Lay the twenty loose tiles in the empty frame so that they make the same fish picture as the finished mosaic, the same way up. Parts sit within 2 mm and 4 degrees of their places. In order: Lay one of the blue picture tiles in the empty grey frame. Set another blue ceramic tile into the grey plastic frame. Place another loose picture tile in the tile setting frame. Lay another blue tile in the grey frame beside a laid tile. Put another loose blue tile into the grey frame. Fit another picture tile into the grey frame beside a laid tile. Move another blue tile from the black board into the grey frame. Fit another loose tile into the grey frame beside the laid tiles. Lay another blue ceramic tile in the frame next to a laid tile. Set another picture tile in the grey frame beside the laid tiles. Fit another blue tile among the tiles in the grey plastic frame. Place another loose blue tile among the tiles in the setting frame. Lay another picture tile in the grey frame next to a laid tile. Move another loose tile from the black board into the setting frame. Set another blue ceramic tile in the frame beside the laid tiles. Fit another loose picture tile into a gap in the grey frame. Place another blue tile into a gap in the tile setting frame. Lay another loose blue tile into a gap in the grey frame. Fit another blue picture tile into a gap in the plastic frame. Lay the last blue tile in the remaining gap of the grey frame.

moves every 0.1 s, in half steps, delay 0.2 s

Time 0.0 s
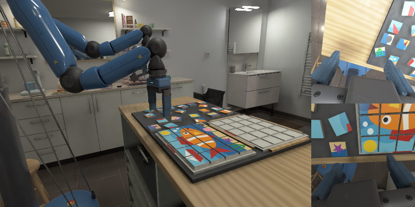C515 R497551408500600500549500413094e420515409 L484521519500600500549500413094e407483511

hold
L492502500500500498500
L480504502500500494500
L462512501502500486500
R498498500 L442518503502500476500
L422524504503500474500
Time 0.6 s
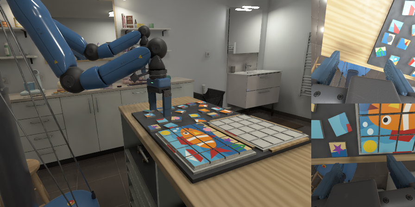C515 R497551408500600500549500413094e420515409 L480522519506600501549498413094e402491511

L408528506502500478500
L402534508502500484500
L404536510502500492500
L398538508
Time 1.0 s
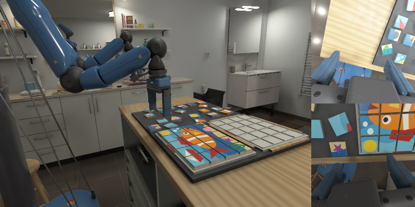C515 R497551408500600500549500413094e420515409 L461529521523597503548491413094e378510510

L386538508502500500500
L370538505
L354536503502500504500
L346536501502500508500
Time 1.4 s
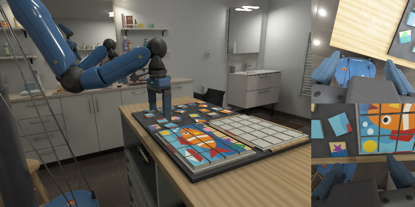C515 R497551408500600500549500413094e420515409 L436537522524597504548492413094e353520507

L348536501500500510500
L356538503500498510500
L368538505500498510500
L376538505502500512500
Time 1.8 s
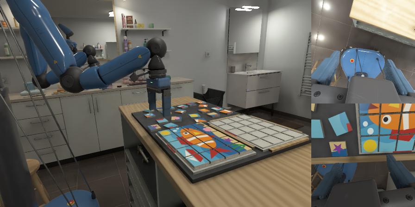C515 R497551408500600500549500413094e420515409 L403545522519598505549495413094e322521501

L380536504502500512500
L394530504500500510500
L412524504498500510500
L436518503498500514500
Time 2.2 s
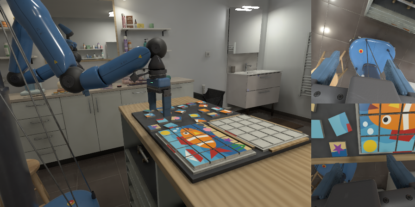C515 R497551408500600500549500413094e420515409 L377552523512599505549498413094e300514489

L460512501494500518500
L480508502492500516500
hold
hold
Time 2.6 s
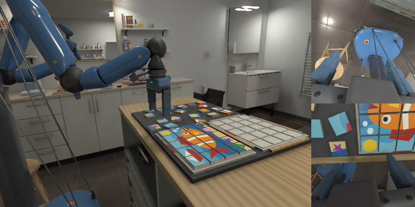C515 R497551408500600500549500413094e420515409 L367555523501600500549500413094e299513484

hold
hold
hold
hold
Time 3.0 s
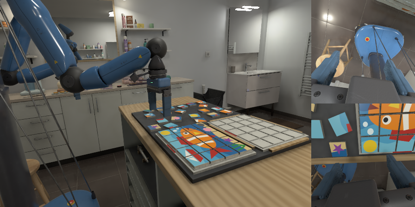C515 R497551408500600500549500413094e420515409 L367555523500600500549500413094e299513484

B501494497
B502483493
B503471488
B504462484
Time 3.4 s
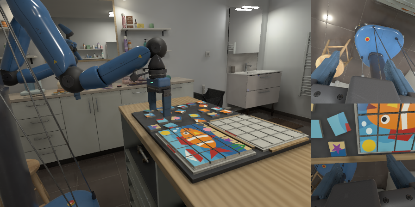C515 R498550405500600499548499412094e422515406 L369556521501600499548499412094e301513482

B504454481
B505448479
B505447478
B505448478
